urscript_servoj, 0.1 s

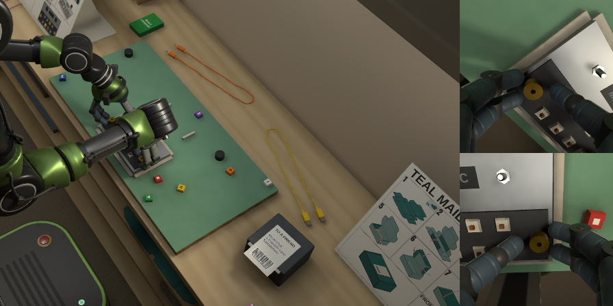R joints -4 -8 93 40 -85 88, 400 -126 59, 0 0 -100, 5 -100 0, 23, tips 0 -21 145, 12 19 147, -12 20 147. L joints -29 -10 95 12 -46 161, 402 21 58, 0 0 -100, 73 -68 0, 24, tips 0 21 146, 12 -20 146, -12 -20 146. Torso joints 804. Base. Camera -6 -851 1215, 42 42 -80, 80 -60 10
servoj([-0.0723, -0.1389, 1.6233, 0.7032, -1.4875, 1.5322]) # right
rq_move(208) # right
set_thumb([0.000, -0.021, 0.145]) # right
set_index([0.012, 0.019, 0.147]) # right
set_middle([-0.012, 0.020, 0.147]) # right
servoj([-0.5098, -0.1738, 1.6535, 0.2172, -0.8080, 2.8077]) # left
rq_move(207) # left
set_thumb([0.000, 0.021, 0.146]) # left
set_index([0.012, -0.020, 0.146]) # left
set_middle([-0.012, -0.020, 0.146]) # left
set_torso([0.804])
set_base([0.000, 0.000, 0.0000])

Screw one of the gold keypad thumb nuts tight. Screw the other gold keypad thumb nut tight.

servoj([-0.0729, -0.1375, 1.6223, 0.7019, -1.4875, 1.5361]) # right
set_middle([-0.012, 0.020, 0.146]) # right
servoj([-0.5148, -0.1736, 1.6520, 0.2008, -0.8028, 2.8254]) # left
rq_move(206) # left
set_thumb([0.000, 0.022, 0.146]) # left
